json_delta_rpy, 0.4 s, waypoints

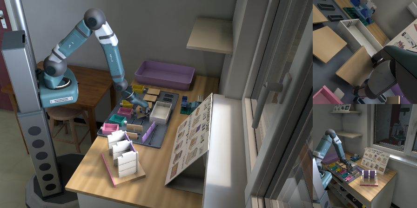R 472 -181 35, 0 1 -100, 90 -45 0, 30, tips 15 15 124, 16 77 125, 6 43 67. Base. Camera 49 -1319 948, 34 75 -56, 92 -38 5

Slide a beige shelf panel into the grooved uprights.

{"arm": {"position": {"x": -0.8, "y": -1.9, "z": -3.9}, "rotation": {"roll": -0.1, "pitch": 0.0, "yaw": -0.1}, "grip": 0.55, "thumb": {"thumb_x": 0.6, "thumb_y": -14.8, "thumb_z": 0.1}, "index": {"index_x": -0.5, "index_y": 15.5, "index_z": 0.1}, "middle": {"middle_x": 0.0, "middle_y": -0.1, "middle_z": 6.5}}, "base": {"forward": -0.1, "left": 0.0, "turn_left": 0.0}}
